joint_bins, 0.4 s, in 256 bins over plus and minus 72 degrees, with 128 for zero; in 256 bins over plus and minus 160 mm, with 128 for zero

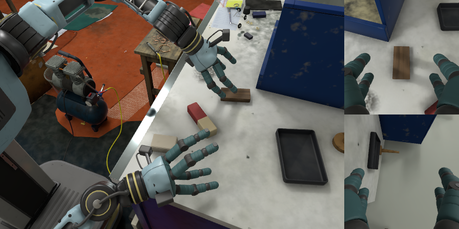R joints 48 15 -62 96 -13 -27 52, 594 126 124, 75 66 3, -10 8 99, 112, tips 19 -66 131, 19 66 131, -19 66 131, -19 -66 131. L joints -48 100 47 111 63 -58 144, 558 422 81, 65 17 -74, 26 -96 0, 98, tips 19 57 131, 19 -57 131, -19 -57 131, -19 57 131. Torso joints 463. Camera 652 -134 611, -28 56 -78, 92 38 -6

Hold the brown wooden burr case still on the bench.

128 128 128 128 128 128 128 255 128 128 128 128 128 128 128 128 128 128 128 128 123 132 123 124 124 136 133 223 128 128 128 128 128 128 128 128 128 128 128 128 128
